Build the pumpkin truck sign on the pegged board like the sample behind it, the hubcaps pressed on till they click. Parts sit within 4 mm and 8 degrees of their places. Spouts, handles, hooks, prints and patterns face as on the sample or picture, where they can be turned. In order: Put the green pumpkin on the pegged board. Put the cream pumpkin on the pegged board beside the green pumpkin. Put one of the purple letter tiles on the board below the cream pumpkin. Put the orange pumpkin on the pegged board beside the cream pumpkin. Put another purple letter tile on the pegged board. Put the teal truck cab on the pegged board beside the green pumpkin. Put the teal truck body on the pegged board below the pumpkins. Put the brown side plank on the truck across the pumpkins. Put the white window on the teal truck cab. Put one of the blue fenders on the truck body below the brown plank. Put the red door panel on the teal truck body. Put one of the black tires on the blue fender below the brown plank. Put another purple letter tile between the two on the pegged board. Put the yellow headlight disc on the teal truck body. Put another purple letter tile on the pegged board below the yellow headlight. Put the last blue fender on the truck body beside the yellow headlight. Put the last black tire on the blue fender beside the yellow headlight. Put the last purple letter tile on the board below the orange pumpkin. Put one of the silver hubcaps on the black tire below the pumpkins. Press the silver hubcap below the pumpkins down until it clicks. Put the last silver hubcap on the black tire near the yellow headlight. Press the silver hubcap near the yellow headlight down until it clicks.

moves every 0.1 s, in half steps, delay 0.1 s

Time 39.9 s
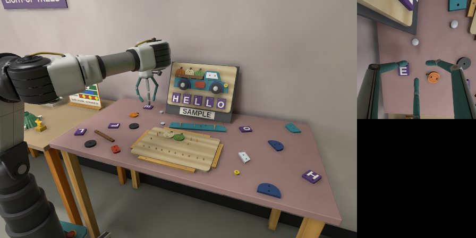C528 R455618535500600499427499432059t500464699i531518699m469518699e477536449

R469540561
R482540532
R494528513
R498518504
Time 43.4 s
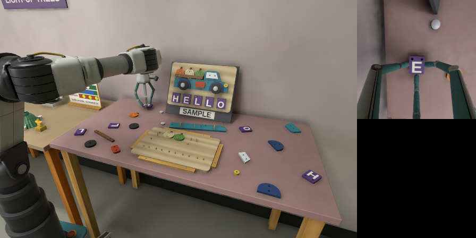C528 R450628547500600501429500429043t500471699i525517699m480512698e467542459

R522450382500452500500e588474402
R527474360498450501500e591484388
R528488350498450501500i496493499
R527494348498450501500
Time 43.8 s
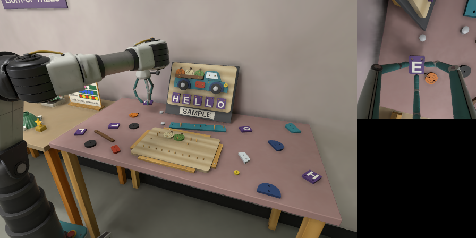C528 R453619531500600501449501414043t500471699i526517699m480512698e480536445

R527498348498448501500
R525498349497448499500
R525498349497448499500
R526498351497450499500
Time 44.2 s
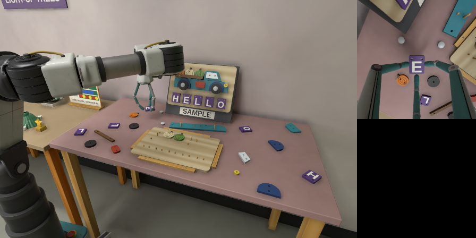C528 R458618507500600501475501403043t500471699i527516700m480512698e492536424

R528498350498450501500
R528496350498450501500
R527496348498450501500
R527498348498448501500
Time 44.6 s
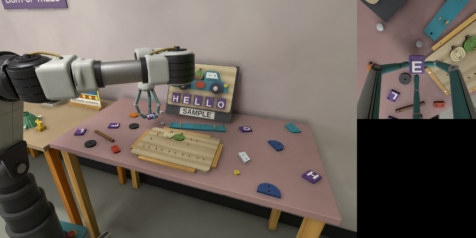C528 R463619483500600501503501400043t500471699i527516700m480512698e499537401

R528498350500448500500
R528498350499448498500
R525498349499450498500e471518333
R525500349497450499500
